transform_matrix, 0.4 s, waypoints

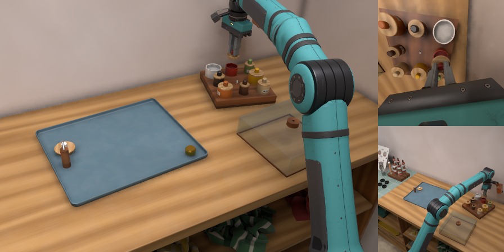R 933 95 124, 0 0 -100, 90 43 0, 14. Base. Camera -353 460 748, 80 -13 -59, -13 -99 4
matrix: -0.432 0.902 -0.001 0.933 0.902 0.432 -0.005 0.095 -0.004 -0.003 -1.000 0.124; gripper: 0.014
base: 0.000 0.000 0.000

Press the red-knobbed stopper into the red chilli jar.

matrix: -0.432 0.902 -0.001 0.932 0.902 0.432 -0.005 0.096 -0.004 -0.003 -1.000 0.113; gripper: 0.000
